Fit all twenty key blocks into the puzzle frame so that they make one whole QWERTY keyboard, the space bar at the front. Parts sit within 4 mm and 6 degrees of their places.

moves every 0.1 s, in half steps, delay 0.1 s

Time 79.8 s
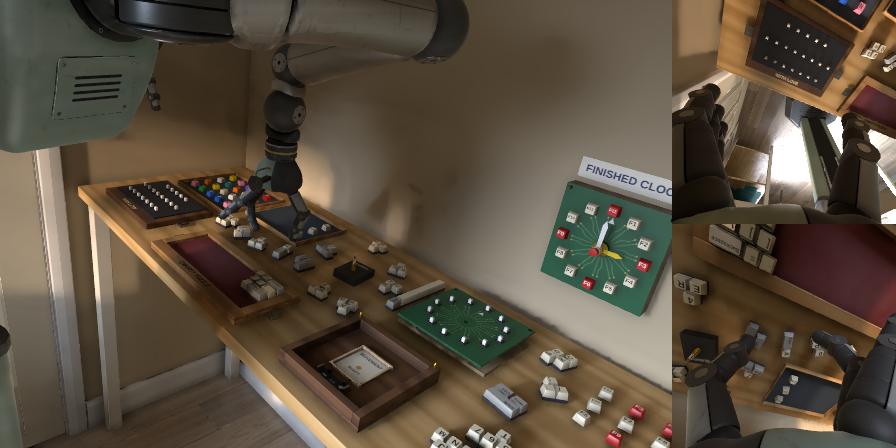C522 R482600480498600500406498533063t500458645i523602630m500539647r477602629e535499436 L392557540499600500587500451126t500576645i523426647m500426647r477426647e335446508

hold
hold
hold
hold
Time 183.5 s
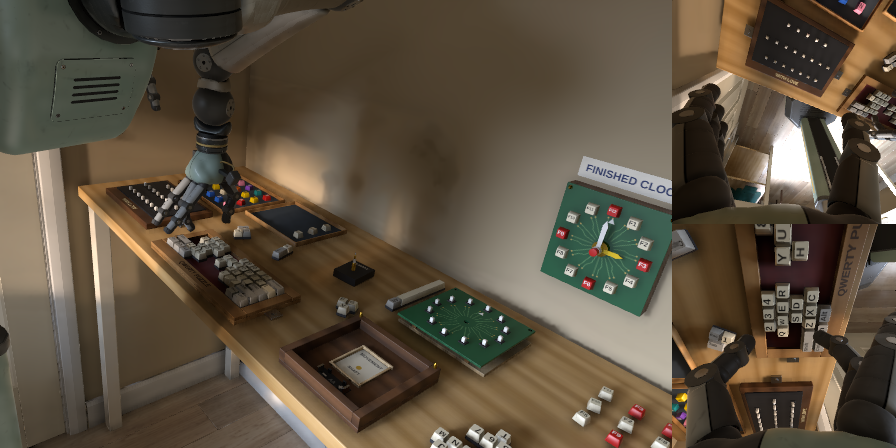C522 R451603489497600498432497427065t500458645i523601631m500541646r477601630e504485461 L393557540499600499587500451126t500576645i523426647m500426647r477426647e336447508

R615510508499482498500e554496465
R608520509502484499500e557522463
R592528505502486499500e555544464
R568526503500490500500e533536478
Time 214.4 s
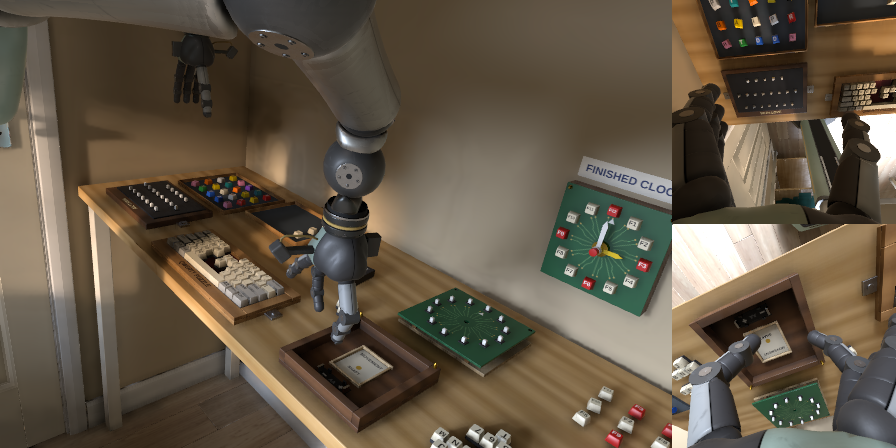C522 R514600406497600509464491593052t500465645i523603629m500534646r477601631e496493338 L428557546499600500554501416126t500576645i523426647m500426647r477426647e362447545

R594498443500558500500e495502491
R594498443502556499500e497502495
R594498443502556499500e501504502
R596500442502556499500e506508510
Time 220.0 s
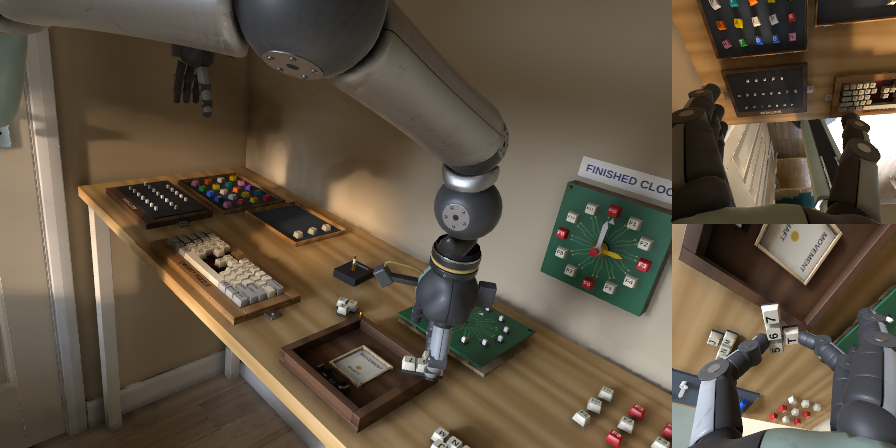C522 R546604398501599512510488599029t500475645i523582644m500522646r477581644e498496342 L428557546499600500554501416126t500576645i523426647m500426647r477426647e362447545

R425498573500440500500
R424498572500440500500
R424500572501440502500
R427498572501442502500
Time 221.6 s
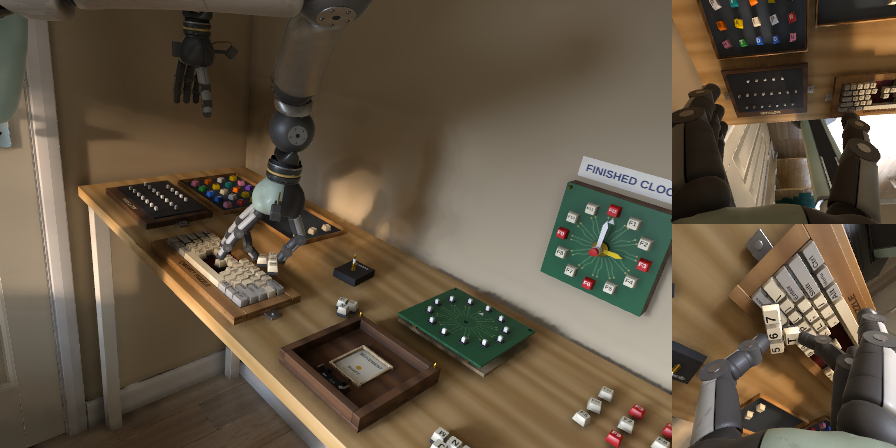C522 R480604462489599498402489483029t500475645i523582644m500522646r477581644e500489399 L427557546499600500554501416126t500576645i523426647m500426647r477426647e362446545

R429504569500442500500
R435510563500448500500
R445514552500456500500
R462514537502468499500
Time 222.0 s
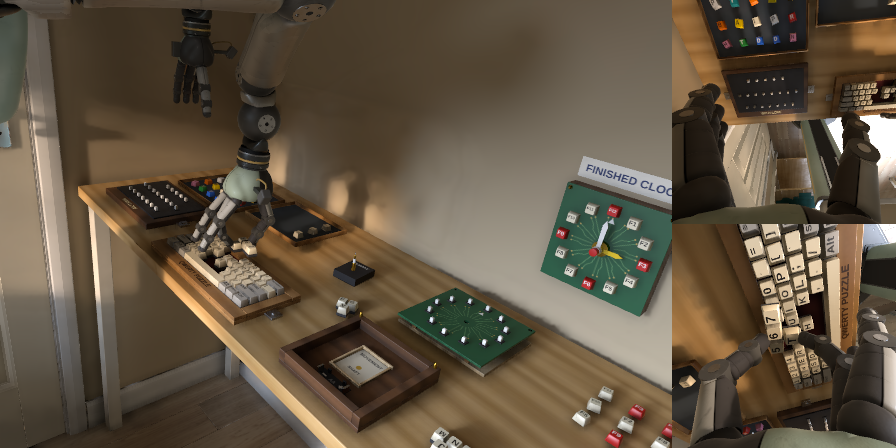C522 R465606477490599493417488445029t500475645i523582644m500522646r477581644e490490420 L427557546499600500554501416126t500576645i523426647m500426647r477426647e362446545

R476512522502480499500
R488506507
hold
R501498497500500500500
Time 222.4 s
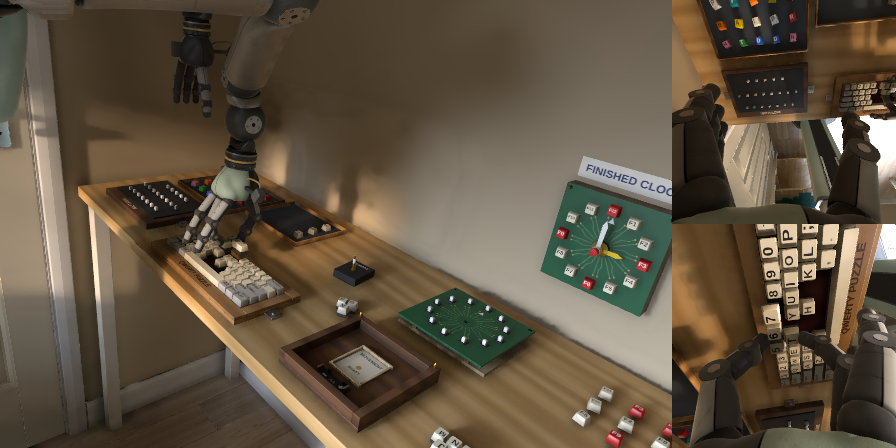C522 R461608481492599493425489435029t500475645i523582644m500522646r477581644e485492428 L427557546499600500554501416126t500576645i523426647m500426647r477426647e362446545

hold
hold
hold
hold
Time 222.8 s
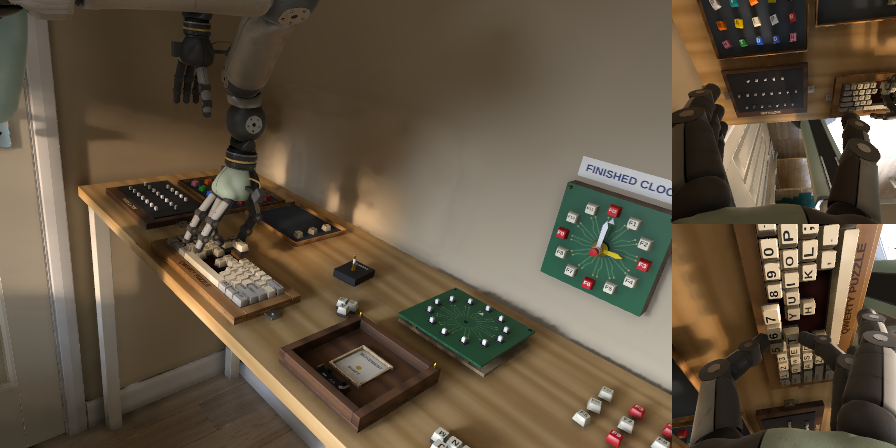C522 R461608481492599492425489434029t500475645i523582644m500522646r477581644e485492428 L427557546499600500554500416126t500576645i523426647m500426647r477426647e362446545

R501500495
hold
hold
R500498496
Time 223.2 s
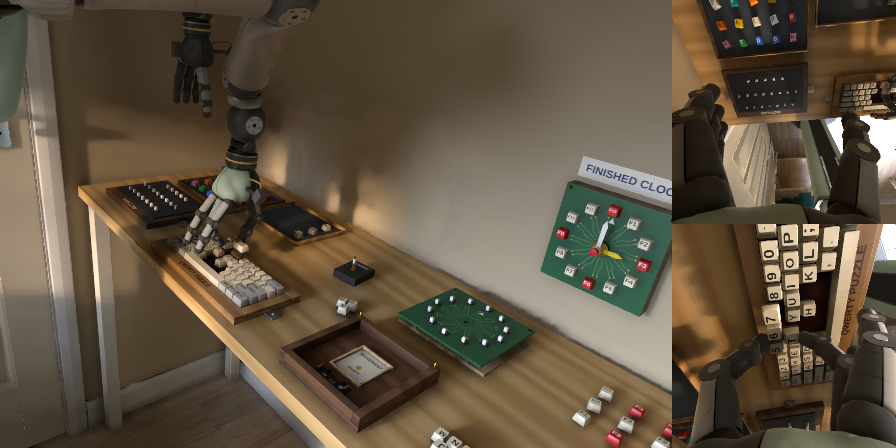C522 R461608481492599492425489434029t500475645i523582644m500522646r477581644e485492428 L427557546499600500554501416126t500576645i523426647m500426647r477426647e362446545

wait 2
R495502496
R491506494
R490512492e497502507
R494516494502502499500e498510504
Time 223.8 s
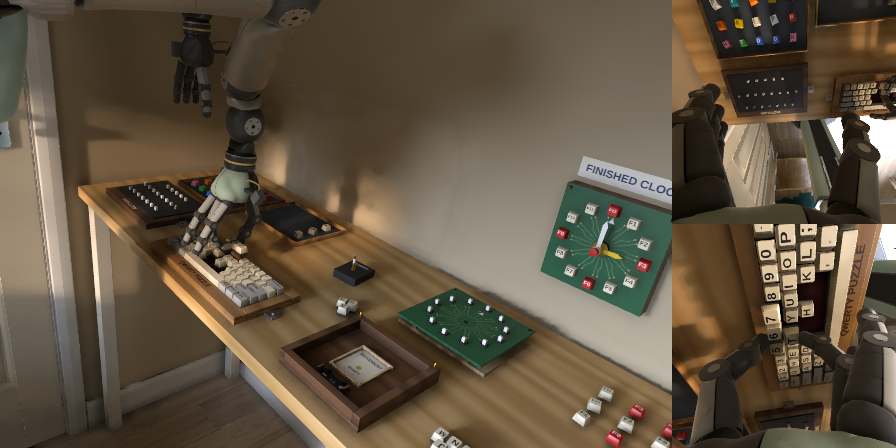C522 R460609480492599492425489435029t500475645i523582644m500522646r477581644e485492428 L427557546499600500554500416126t500576645i523426647m500426647r477426647e362446545

R496516498e498514504
R498514497
R499506498
R501504497
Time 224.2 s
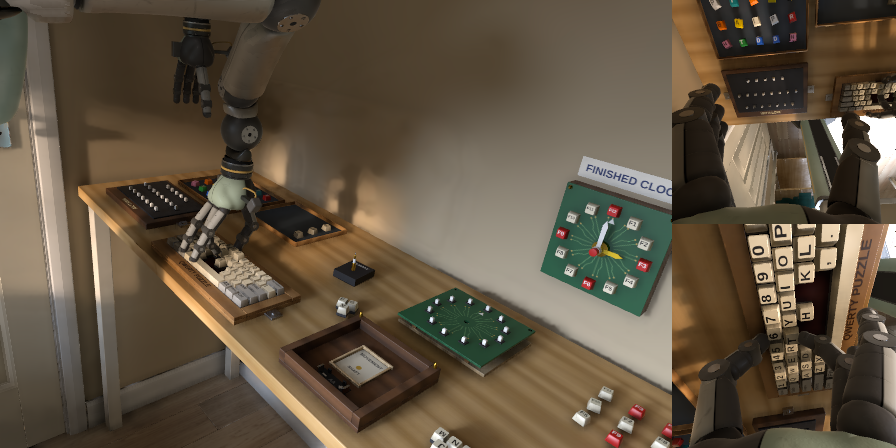C522 R459613480492599493425489435029t500475645i523582644m500522646r477581644e485494429 L427557546499600500554500416126t500576645i523426647m500426647r477426647e362446545

hold
hold
R499498498
hold
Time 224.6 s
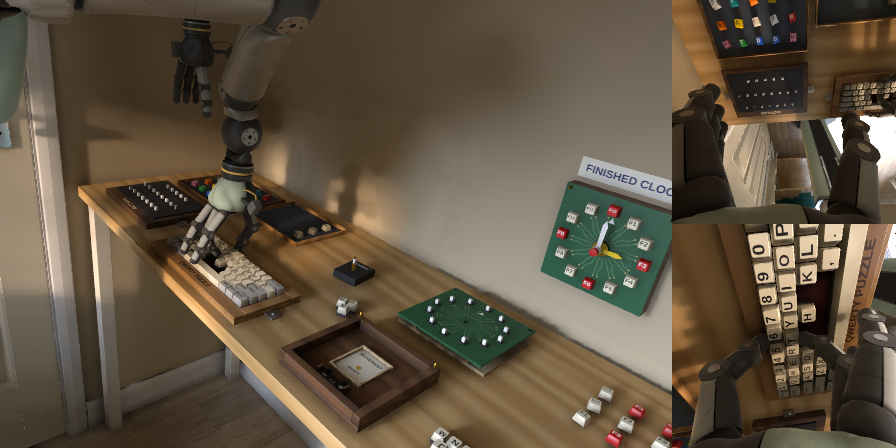C522 R459613480492599493425489435029t500475645i523582644m500522646r477581644e484494429 L427557546499600500554500416126t500576645i523426647m500426647r477426647e362446545

Rt500506498m500491497r500499500
Rt500502499m500497499
Rt500499500m500501500r500501500
Rr500501500
Rt500499500m500501500
Rt500499500
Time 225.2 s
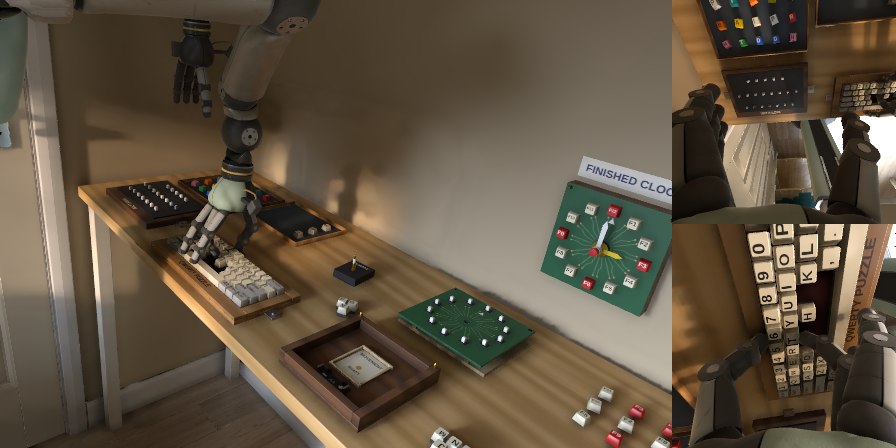C522 R459613480492599493425489435032t500474645i523582644m500524646r477581644e484494429 L427557546499600500554501416126t500576645i523426647m500426647r477426647e362446545

Rt500497500m500503500
R501490497t500493500i500507496m500507500r500507496
R501482497t500491500i500511493m500509500r500512493
R508470493500504500500t500493500i500515490r500512492
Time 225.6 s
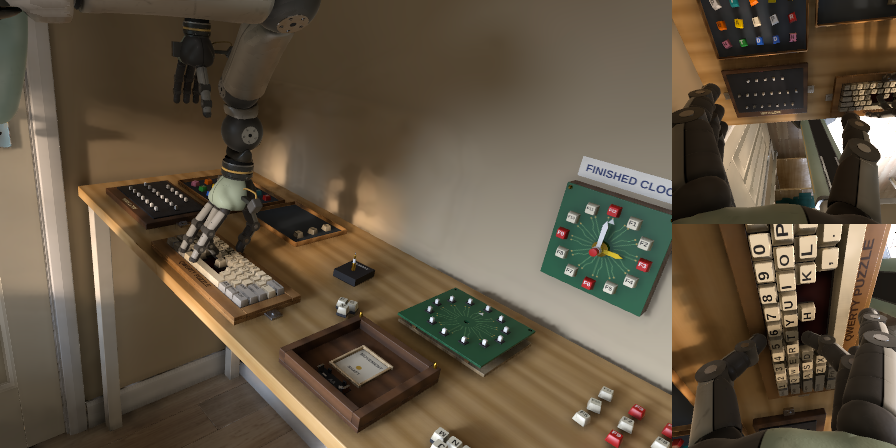C522 R460612480492599493425489435041t500470645i523585642m500529646r477585642e484494429 L427557546499600500554500416126t500576645i523426647m500426647r477426647e362446545

R518462487500512500500i500513490r500510493
R538462477502522499500i500509493
R558468465502530499500r500506495
R576478456502540499500i500504496
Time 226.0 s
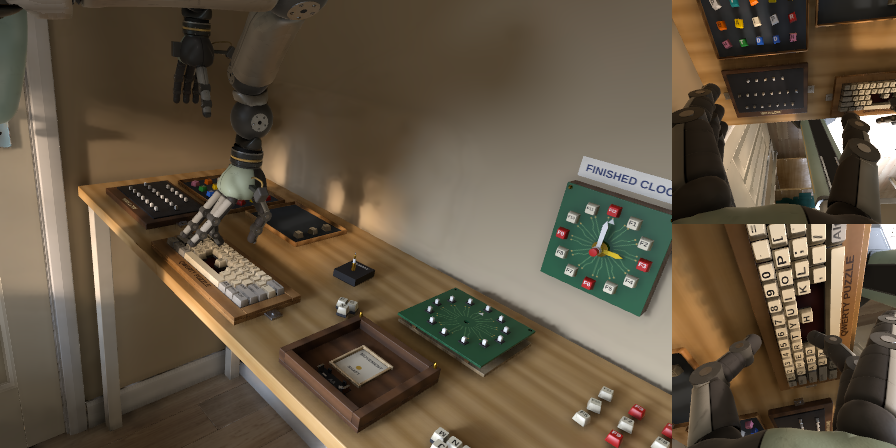C522 R466605477492600494417490445051t500465645i523598633m500534646r477595636e488490423 L427557546499600500554500416126t500576645i523426647m500426647r477426647e362446545

R586490448502546499500i500503497r500504497
R593496446501550497500i500503497r500505496e533498431
R592498447501550497500i500503498
R594498447500552496500r500504497
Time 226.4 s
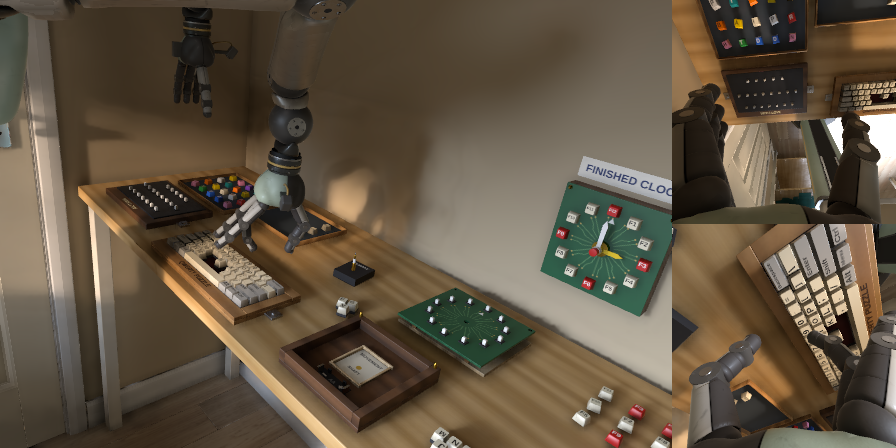C522 R485603467492600498403492477051t500465645i523599632m500534646r477598633e496488408 L428557546499600500554501416126t500576645i523426647m500426647r477426647e362446545

R592500447500550496500i500503497r500504497
R593508446500550496500
R590518448500548496500
R580526454501542497500
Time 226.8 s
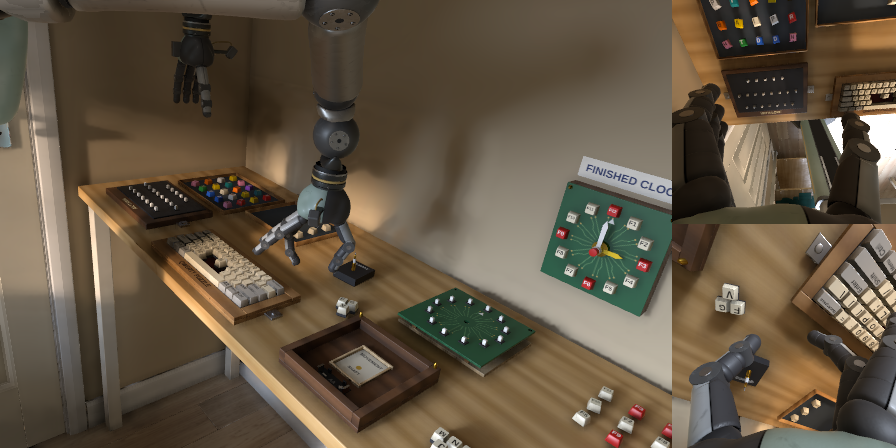C522 R506604456494600500401494515051t500465645i523602630m500534646r477602630e501490394 L427557546499600500554500416126t500576645i523426647m500426647r477426647e362447545

R568528461501536497500e506520482
R546524472501526497500
R529518482501516497500
R511510491499508498500
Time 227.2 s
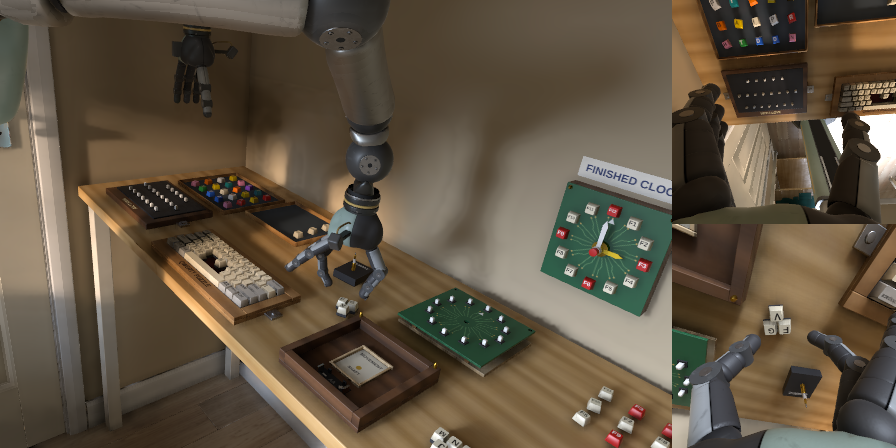C522 R520610449496600502408495538051t500465645i523602629m500534646r477603629e502494389 L428557546499600500554501416126t500576645i523426647m500426647r477426647e362446545

hold
hold
hold
R499498498
R499500498t500501500m500498500
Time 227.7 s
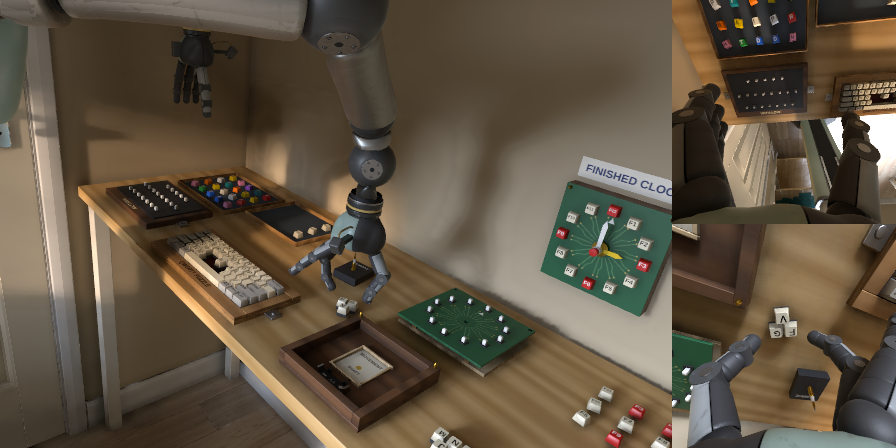C522 R521611449496600501408496540051t500465645i523602629m500534646r477603629e502496389 L427557546499600500554501416126t500576645i523426647m500426647r477426647e362446545

R499508498t500505500m500495500
R499516498t500508500m500492500
R500520500t500511500m500490500
R498520501t500501500m500498500
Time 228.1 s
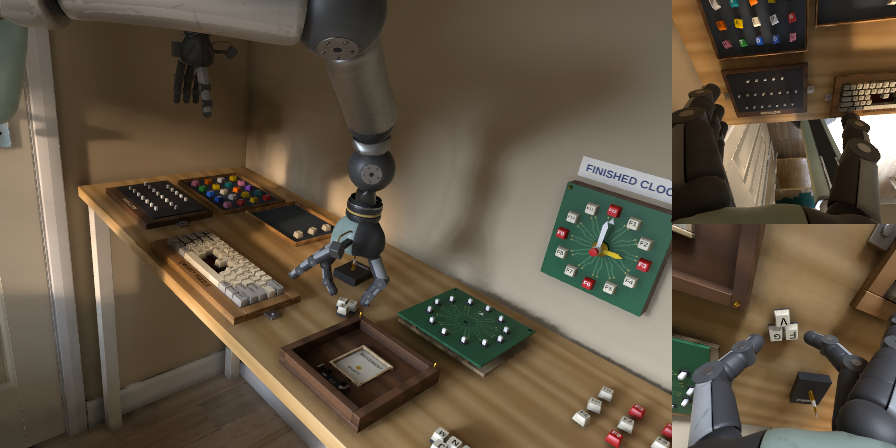C522 R521614449496600501408496540041t500469645i523602629m500528646r477603629e502497390 L427557546499600500554501416126t500576645i523426647m500426647r477426647e362446545

R497512499t500505499i500498502m500493498r500498502
R499502498501502497500t500502500i500501500m500498500r500501500
Rt500505500m500496500
R499498498500500500500t500500501m500501500
